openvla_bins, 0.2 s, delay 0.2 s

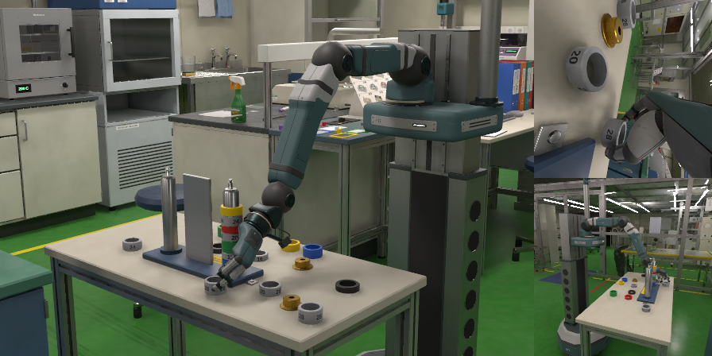R -107 226 1572, -70 70 15, 1 22 -98, 28, tips 15 16 124, 15 75 125, 7 43 71. Base. Camera 593, -1 -98 -22

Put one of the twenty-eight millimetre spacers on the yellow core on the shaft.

130 86 125 132 126 128 33 128 128 128 128 128 128 128 128 126 128 128 128
